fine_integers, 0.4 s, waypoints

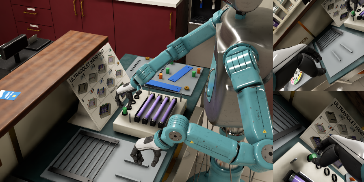R 523 1 110, 0 1 -100, 97 -23 0, 20, tips 14 29 124, 24 63 126, 6 65 125. L 349 441 203, 0 0 -100, -98 18 0, 30, tips 15 -24 124, 23 -69 125, 7 -70 125. Base. Camera 227 1266 1070, 15 -81 -56, -99 -17 -2
52255,71,11032,-24578,-19479,-52,2009,1408,2893,12428,2426,6344,12553,581,6460,12532,34934,44058,20304,20125,-24097,19,3018,1484,-2407,12431,2347,-6893,12529,677,-6956,12511,0,0,0

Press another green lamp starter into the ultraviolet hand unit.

49854,-7187,15364,-25749,-17892,12,2792,1463,2566,12431,2429,6798,12553,580,6766,12531,34912,44046,20308,20127,-24098,17,2970,1503,-2482,12418,2337,-6910,12525,675,-6963,12507,-2,-2,0
